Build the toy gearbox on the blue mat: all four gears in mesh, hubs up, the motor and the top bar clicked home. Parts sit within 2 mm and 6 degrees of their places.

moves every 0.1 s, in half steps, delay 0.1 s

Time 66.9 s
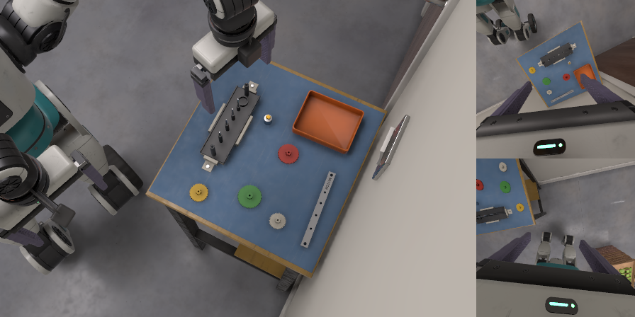C570 R420714303500600500428500431128e356659264 L492708359500600500572500569128e450655420

hold
B503500494
B511500479
B520499462
R501502493 L501502493 B526499449
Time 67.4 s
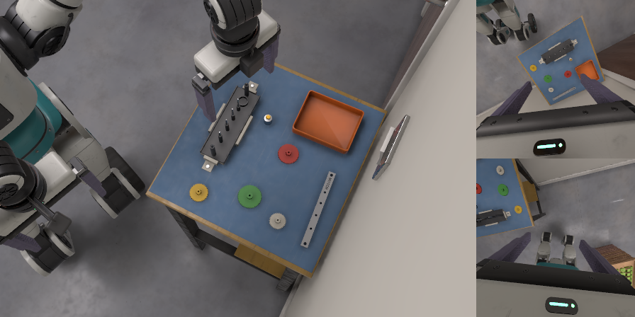C570 R419713295500600500424500435128e354659261 L495708348500600500576500565128e457655411

B528499445
B525499451
B518499465
B508500484
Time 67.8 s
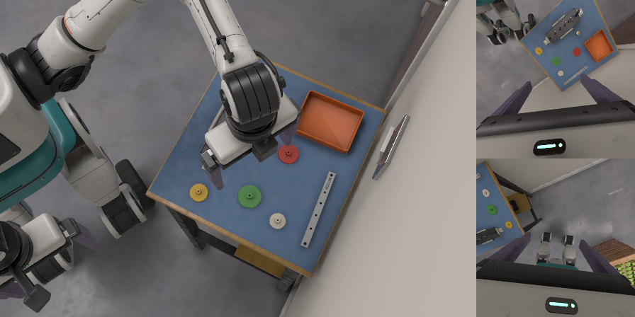C570 R416714275500600500415500448128e346659252 L498708316500600501585500552128e470655385

R500498506 L500498506
hold
hold
hold
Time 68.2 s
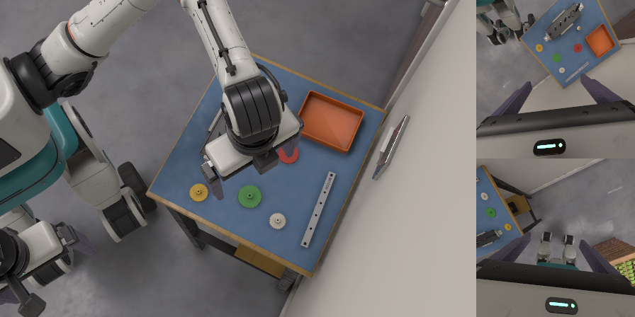C570 R416713277500600500415500447128e346659252 L498708317500600500585500553128e470655385

hold
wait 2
L501500501
L504498507
L509498514500500497500
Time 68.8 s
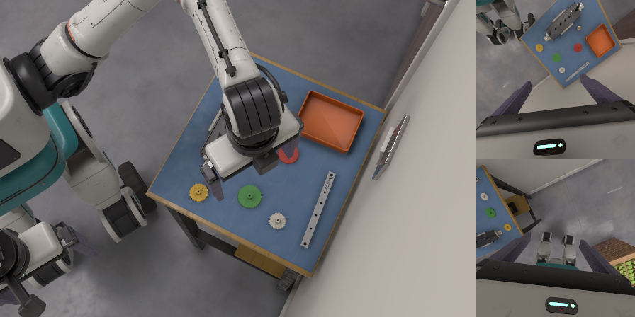C570 R416713276500600500415500447128e346659252 L499708317500600500585500553128e470656386

L512498522501502496500e493498516
L515496531501502496500e489496520
L521494539503502494500e488498524
L524496547503504494500e488500530
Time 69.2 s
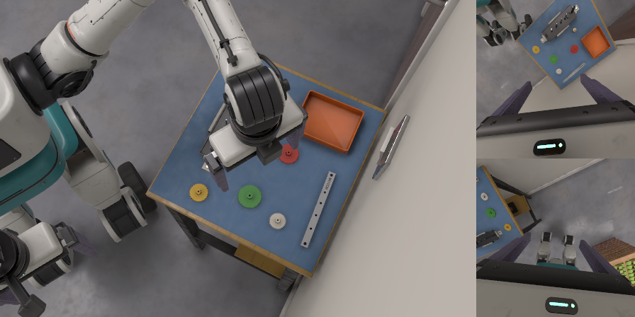C570 R416714276500600500415500447128e346659252 L502707323503600500585497552128e468655390

L526498554501504493500e486502536
L526498560501504493500e484506540
L526500566504504493500e486508541
L526506571505506494500e484510543
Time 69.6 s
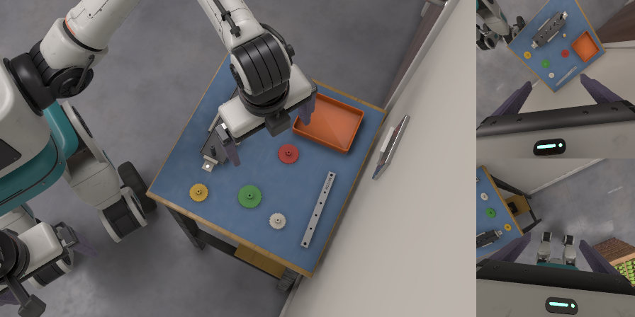C570 R416713276500600500415500447128e346659252 L507707335508600501587493549128e465657399

L525510576504506496500e482514546
L521514580504508498500e482520549
L516520579504510498500e482524549
L515528577504510498500e482528549
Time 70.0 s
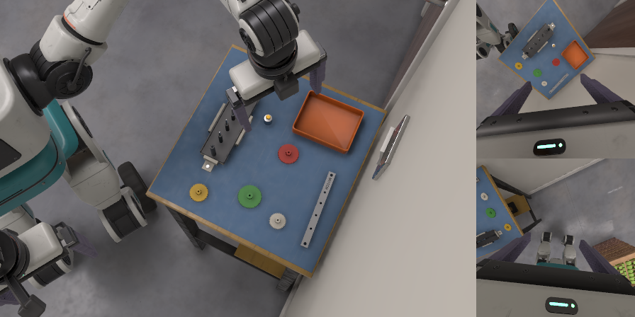C570 R416713276500600500415500447128e346659252 L513710354511599503590489543128e461662410

L511534576504512501500e483532547
L506540572506514503500e486536544
L502546565504516504500e488542541
L499550557503520506500e490544537
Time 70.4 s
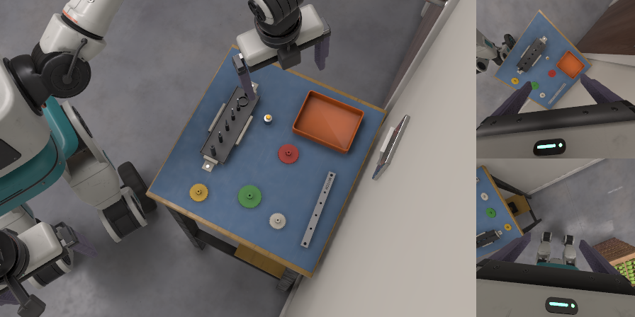C570 R416713276500600500415500447128e346659252 L514719369510599504594489533128e458670420

L496554548503522506500e493550534
L494558538503522506500e497554530
L494558530500524506500e499554524
L491558521500526506500e501554520
